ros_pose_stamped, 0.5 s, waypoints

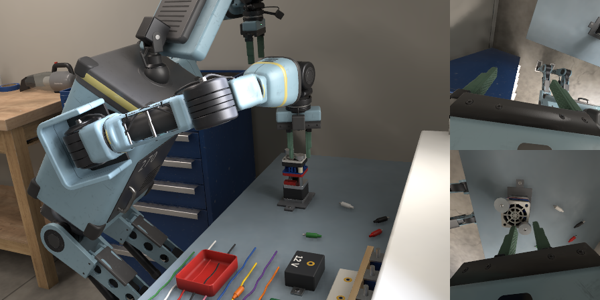R 526 30 149, 0 0 -100, 98 20 0, 33. L 309 416 342, 0 0 -100, 0 -100 0, 110. Base. Camera 783 -1174 599, -34 88 -33, 94 33 -9
right_pose: {position: {x: 0.5259, y: 0.0299, z: 0.1493}, orientation: {x: -0.634, y: -0.773, z: 0.000, w: 0.002}}
right_gripper: {position: 0.0325}
left_pose: {position: {x: 0.3087, y: 0.4165, z: 0.3424}, orientation: {x: -1.000, y: 0.000, z: -0.001, w: 0.001}}
left_gripper: {position: 0.1100}
base: {forward: 0.0000, left: 0.0000, turn_left: 0.000}

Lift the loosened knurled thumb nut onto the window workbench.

right_pose: {position: {x: 0.5259, y: 0.0300, z: 0.1493}, orientation: {x: -0.958, y: -0.286, z: 0.000, w: 0.002}}
left_pose: {position: {x: 0.3086, y: 0.4166, z: 0.3420}, orientation: {x: -1.000, y: 0.000, z: -0.001, w: 0.001}}
base: {forward: 0.0000, left: -0.0001, turn_left: 0.000}
